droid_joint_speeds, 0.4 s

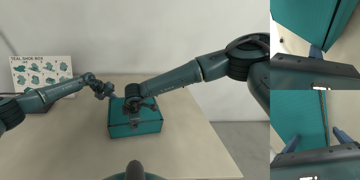R joints 104 8 -120 100 -98 58 -3, 449 11 117, 27 4 -96, -96 -13 -27, 110. L joints 72 32 -84 65 -74 54 29, 606 115 96, 18 -57 -80, -7 81 -59, 0. Torso joints 423. Base. Head 0 39. Camera 115 0 562, 78 0 -63, 0 -100 0

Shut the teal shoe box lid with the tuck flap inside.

[-0.06, -0.02, -0.03, -0.03, -0.06, -0.03, 0.03, 0.00, 0.00, 0.00, 0.00, -0.01, 0.00, 0.00, 0.00, 1.00, 0.000, 0.000, 0.000, 0.000, 0.00, 0.00]
